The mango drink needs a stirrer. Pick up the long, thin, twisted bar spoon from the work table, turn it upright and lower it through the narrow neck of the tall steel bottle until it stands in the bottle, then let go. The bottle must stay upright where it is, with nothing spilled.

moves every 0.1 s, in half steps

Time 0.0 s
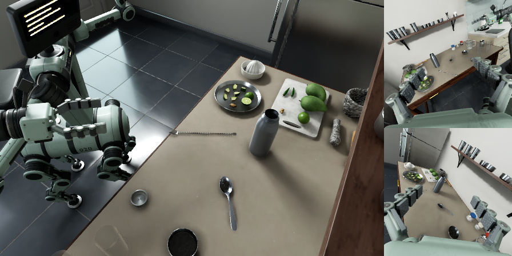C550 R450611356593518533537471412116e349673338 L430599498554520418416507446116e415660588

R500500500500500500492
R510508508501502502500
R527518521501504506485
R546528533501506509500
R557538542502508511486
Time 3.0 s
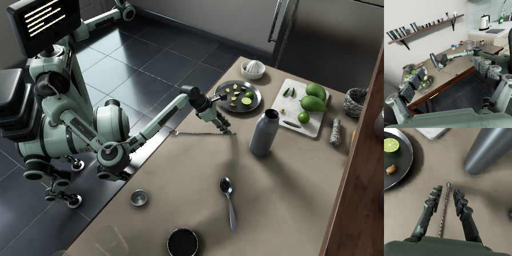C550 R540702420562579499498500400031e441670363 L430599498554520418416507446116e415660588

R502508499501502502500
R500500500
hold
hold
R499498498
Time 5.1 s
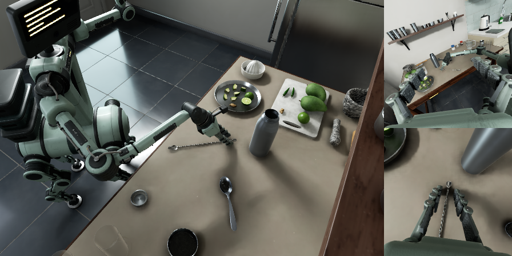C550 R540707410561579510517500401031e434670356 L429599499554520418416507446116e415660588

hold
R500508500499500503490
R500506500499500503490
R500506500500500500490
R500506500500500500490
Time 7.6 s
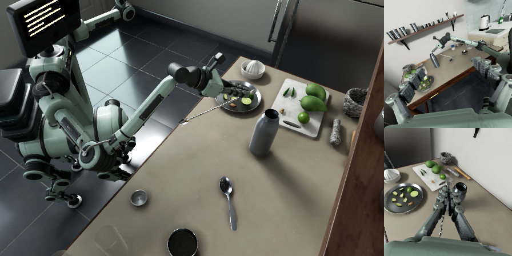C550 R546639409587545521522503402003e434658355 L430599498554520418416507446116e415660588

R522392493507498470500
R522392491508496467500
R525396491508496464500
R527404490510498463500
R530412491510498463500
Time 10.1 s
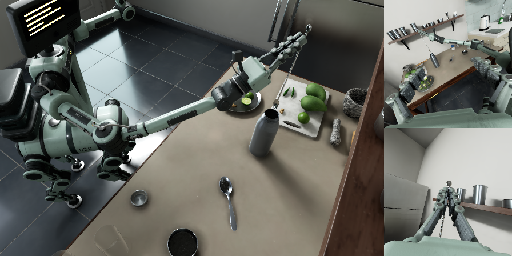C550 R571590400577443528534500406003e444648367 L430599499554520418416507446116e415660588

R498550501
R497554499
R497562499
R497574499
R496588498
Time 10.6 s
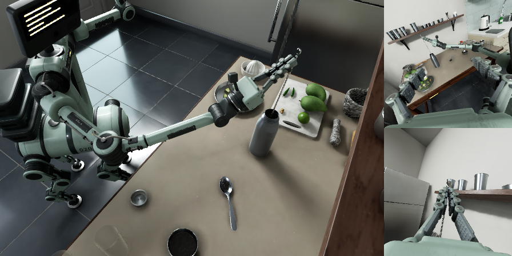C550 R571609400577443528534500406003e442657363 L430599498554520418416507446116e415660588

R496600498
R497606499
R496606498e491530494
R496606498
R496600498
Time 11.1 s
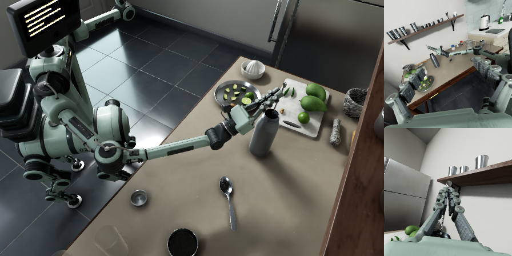C550 R569638399577442528534500406003e440667361 L430599498554520418416507446116e415660588

R497580499
R499552498
R500530500
R500518500
hold
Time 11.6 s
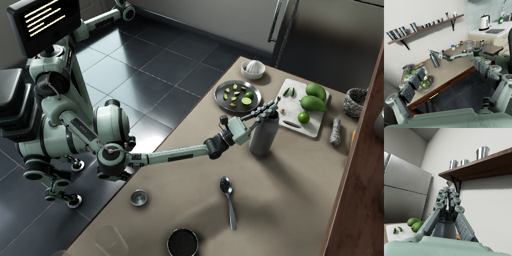C550 R569649399577442528534500406003e440672362 L430599498554520418416507446116e415660588

R500500500
hold
hold
R500500500500500500540
hold
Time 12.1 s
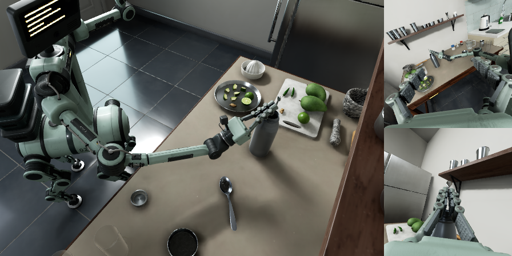C550 R569649399577443528534500406003e440672362 L430599498554520418416507446116e415660588

hold
hold
hold
hold
hold
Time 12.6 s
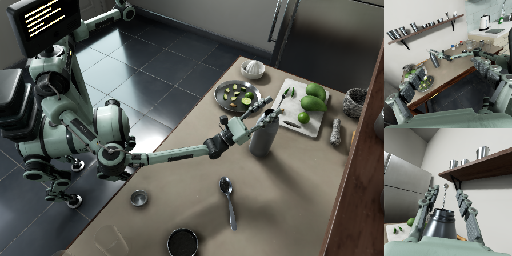C550 R569649399577443528534500406046e440672362 L430599498554520418416507446116e415660588

hold
R497500499
R485498495
R470494490
R456490483
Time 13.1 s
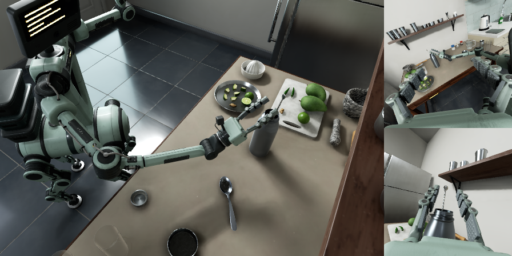C550 R564648397577443528534500406046e437672359 L430599498554520418416507446116e415660588

R444482478
R436470476
R434460477
R440450479
R445444480
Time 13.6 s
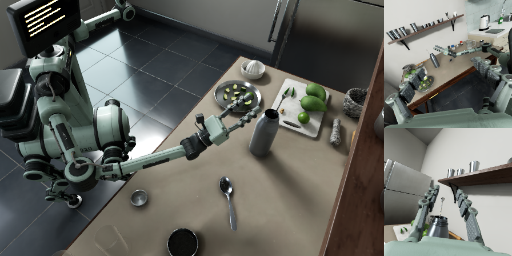C550 R547638391577443528534500406046e422668346 L430599498554520418416507446116e415660588

R457446484
R469454488
R485474495
hold
R500500500
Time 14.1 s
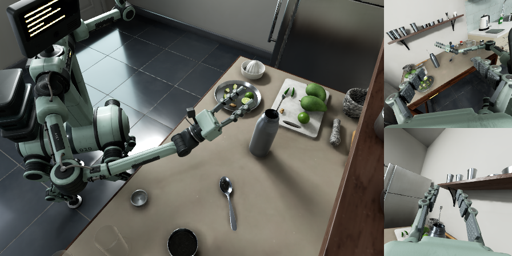C550 R542630389577443528534500406046e415664342 L430599498554520418416507446116e415660588

hold
hold
hold
hold
hold
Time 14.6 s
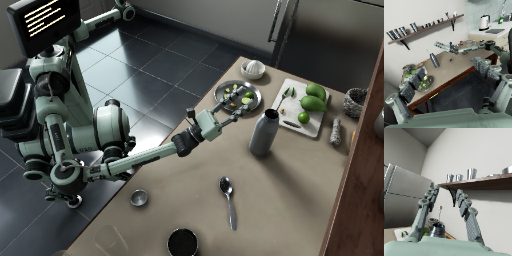C550 R542630389577443528534500406046e415664342 L430599498554520418416507446116e415660588

hold
hold
hold
hold
hold
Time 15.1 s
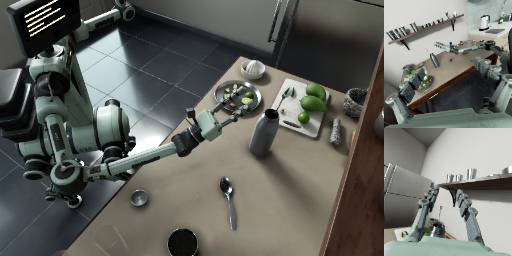C550 R542630389577443528534500406046e415664342 L430599498554520418416507446116e415660588

hold
hold
hold
hold
hold
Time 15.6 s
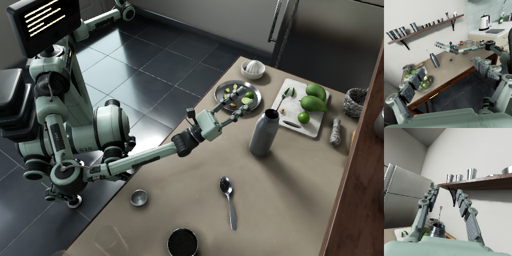C550 R542630389577443528534500406046e415664342 L430599498554520418416507446116e415660588

done
